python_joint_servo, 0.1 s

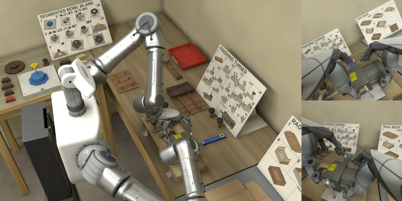R joints 50 58 -51 135 -137 61 -89, 467 -38 138, -2 56 -83, 99 13 6, 94, tips 10 -3 134, 25 108 136, 6 107 136, -11 106 131. L joints 116 39 -104 135 -125 73 -38, 455 27 172, 9 -19 -98, -99 -13 -7, 96, tips 10 3 133, 25 -109 135, 7 -109 135, -11 -45 69. Torso joints 711. Base. Camera 127 -1173 1492, 14 73 -66, 96 -26 -9
right.servo_j([0.873, 1.006, -0.898, 2.356, -2.398, 1.060, -1.560])
right.gripper.move(0.094)
right.move_thumb(0.010, -0.003, 0.134)
right.move_index(0.025, 0.108, 0.136)
right.move_middle(0.006, 0.107, 0.136)
right.move_ring(-0.011, 0.106, 0.131)
left.servo_j([2.022, 0.673, -1.822, 2.350, -2.178, 1.274, -0.665])
left.gripper.move(0.096)
left.move_thumb(0.010, 0.003, 0.133)
left.move_index(0.025, -0.109, 0.135)
left.move_middle(0.007, -0.109, 0.135)
left.move_ring(-0.011, -0.045, 0.069)
torso.move(0.711)
base.move(0.000, 0.000, 0.000)

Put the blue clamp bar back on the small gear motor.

right.servo_j([0.938, 1.027, -0.861, 2.369, -2.307, 1.094, -1.555])
right.gripper.move(0.090)
right.move_thumb(0.010, -0.002, 0.134)
right.move_index(0.025, 0.105, 0.136)
right.move_middle(0.006, 0.105, 0.135)
right.move_ring(-0.012, 0.105, 0.131)
left.servo_j([2.094, 0.730, -1.799, 2.345, -2.082, 1.231, -0.735])
left.gripper.move(0.093)
left.move_thumb(0.010, 0.001, 0.133)
left.move_middle(0.007, -0.107, 0.135)
left.move_ring(-0.011, -0.043, 0.071)
